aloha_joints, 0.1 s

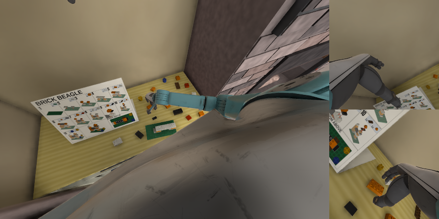R joints 23 29 -51 96 5 -61 52, 455 -157 789, 0 0 -100, 100 6 0, 60, tips 15 13 124, 24 89 126, 6 87 125. L joints 107 -5 -56 63 50 -107 54, 542 -31 1323, 0 0 -100, -100 0 0, 96, tips 15 12 123, 21 -106 124, 4 -106 125. Torso joints 380. Base. Camera 100 -34 1417, 40 -25 -88, -53 -85 0
[1.863, -0.083, -0.976, 1.105, 0.875, -1.869, 0.946, 1.00, 0.015, 0.012, 0.123, 0.021, -0.106, 0.124, 0.004, -0.106, 0.125, 0.401, 0.513, -0.887, 1.683, 0.085, -1.061, 0.902, 0.62, 0.015, 0.013, 0.124, 0.024, 0.089, 0.126, 0.006, 0.087, 0.125, 0.380, 0.000, 0.000, 0.000]

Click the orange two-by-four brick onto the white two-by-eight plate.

[1.863, -0.083, -0.975, 1.106, 0.876, -1.870, 0.947, 1.00, 0.015, 0.012, 0.123, 0.021, -0.106, 0.124, 0.004, -0.106, 0.125, 0.460, 0.488, -0.898, 1.571, 0.146, -0.979, 0.829, 0.61, 0.015, 0.011, 0.124, 0.024, 0.085, 0.126, 0.006, 0.083, 0.125, 0.380, 0.000, 0.000, 0.000]
